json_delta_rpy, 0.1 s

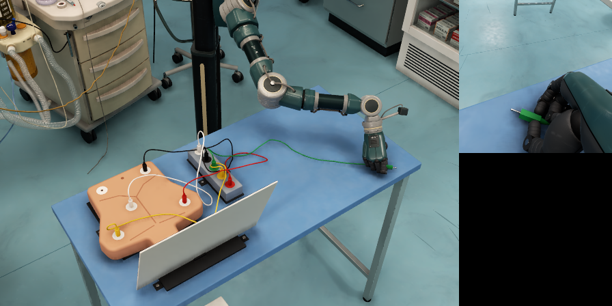R 626 -531 -5, 36 4 -93, -4 -100 -6, 1, tips 18 35 105, 19 58 106, 7 44 72, -10 40 64, -21 39 58. Base. Camera 368 -1923 1340, -14 71 -69, 98 18 -1

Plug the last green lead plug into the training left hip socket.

{"arm": {"grip": 0.00, "middle": {"middle_x": 0.0, "middle_y": 0.0, "middle_z": -1.8}, "ring": {"ring_x": 0.0, "ring_y": 0.0, "ring_z": -1.8}}}
